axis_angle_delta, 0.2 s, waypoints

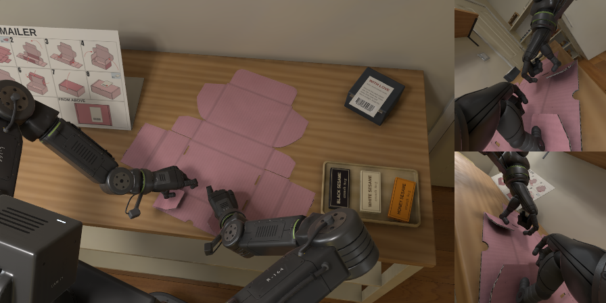R 425 -55 27, 20 23 -95, 64 71 30, 29, tips 13 11 91, 13 68 91, 5 37 62, -8 33 56, -18 32 50. L 428 44 25, 19 -23 -95, -61 74 -30, 29, tips 13 -10 91, 13 -68 91, 5 -36 62, -8 -33 56, -17 -33 50. Base. Camera 95 -316 1140, 39 24 -89, 42 -91 -6

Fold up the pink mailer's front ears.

right position: -0.3 -2.0 3.8; rotation: 0.21 -0.18 0.96 10.9; gripper: 2.9; thumb: 0.1 -0.1 0.0; index: 0.0 0.0 0.0; middle: 0.0 0.0 0.1; ring: 0.0 0.0 -0.1; little: 0.0 0.0 0.1
left position: -0.2 2.1 3.9; rotation: -0.25 -0.14 -0.96 11.0; gripper: 3.0; thumb: 0.1 0.0 -0.1; index: 0.0 0.0 0.0; middle: 0.0 0.0 0.0; little: 0.0 0.0 0.0
base: 0.0 0.0 0.0
